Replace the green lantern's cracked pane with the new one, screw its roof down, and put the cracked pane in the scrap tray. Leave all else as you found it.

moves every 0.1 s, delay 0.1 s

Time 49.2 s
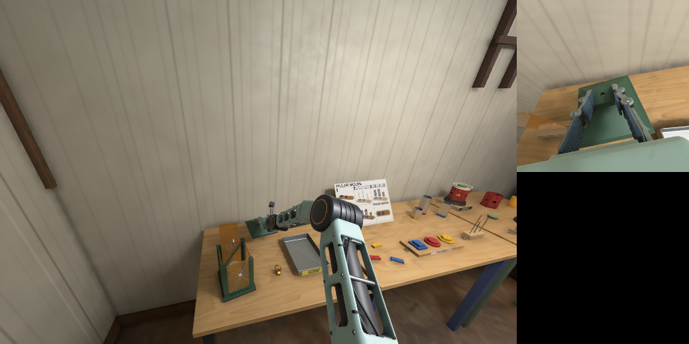C523 R505665457474555579595500532039e546567337

R500539502e502533510
R498529500e499524507
R498521499e500517504
R499513499e501511502
R500508499e500506501
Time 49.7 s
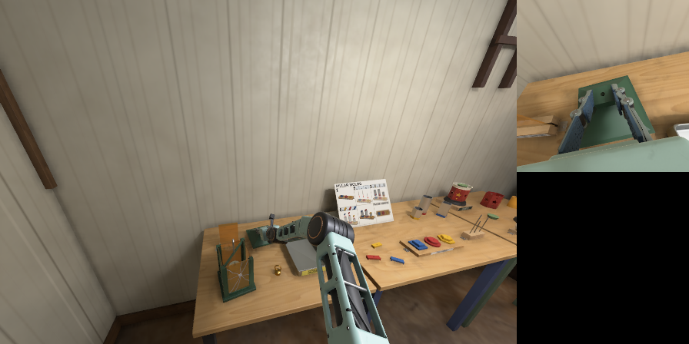C523 R505682459474555579595500532039e547584343

Re499502501
R499501499
hold
hold
R499502499499500500525
hold
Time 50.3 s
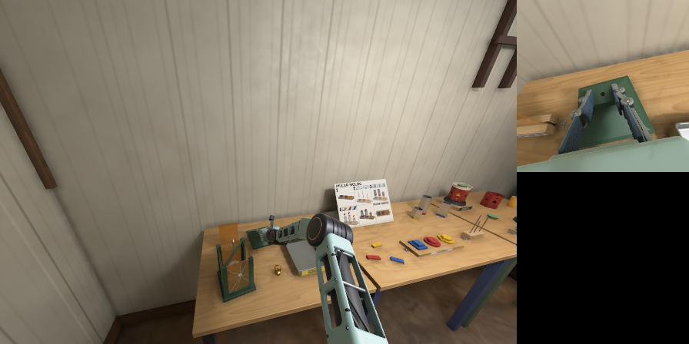C523 R505683459474555579595500532039e547585343

hold
hold
hold
hold
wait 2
R501492499
